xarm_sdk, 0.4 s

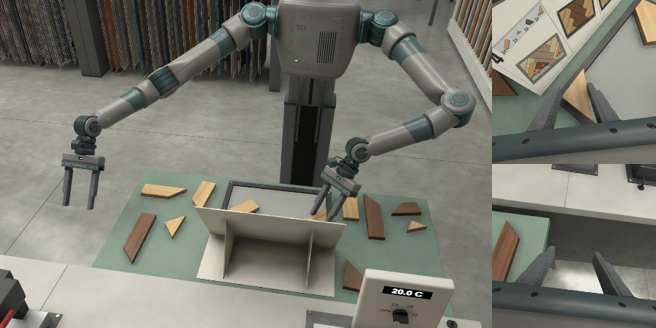R 778 -717 957, 62 -2 -79, -3 -100 0, 76. L 651 76 907, 38 -36 -85, -70 -72 -1, 53. Base. Camera 1749 7 1953, -78 -13 -61, -17 99 0
right.set_servo_cartesian([778.3, -716.6, 956.7, 179.9, -38.0, -1.5])
right.set_gripper_position(507)
left.set_servo_cartesian([650.7, 76.2, 906.7, -179.6, -31.8, -44.3])
left.set_gripper_position(353)
base.move(0.0, 0.0, 0.0)

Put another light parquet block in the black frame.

right.set_servo_cartesian([778.4, -716.9, 956.6, 179.9, -38.0, -1.5])
left.set_servo_cartesian([649.6, 74.0, 897.5, -179.9, -31.9, -44.8])
left.set_gripper_position(314)
base.move(-0.1, -0.2, 0.0)
